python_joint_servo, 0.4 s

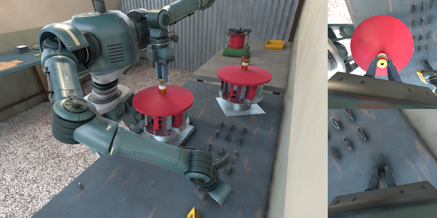R joints 74 36 -100 62 -70 49 -55, 586 -209 17, 15 40 -90, 94 -35 0, 16. L joints 114 16 -95 121 -69 79 168, 284 3 269, 0 0 -100, 91 -41 0, 27. Torso joints 406. Base. Camera 663 -596 561, -46 72 -52, 86 51 -6
right.servo_j([1.291, 0.636, -1.752, 1.074, -1.224, 0.863, -0.957])
right.gripper.move(0.016)
left.servo_j([1.993, 0.285, -1.665, 2.119, -1.207, 1.387, 2.929])
left.gripper.move(0.027)
torso.move(0.406)
base.move(0.000, 0.000, 0.000)

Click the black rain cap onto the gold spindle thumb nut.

right.gripper.move(0.000)
left.servo_j([1.956, 0.286, -1.656, 2.128, -1.242, 1.399, 2.724])
left.gripper.move(0.024)
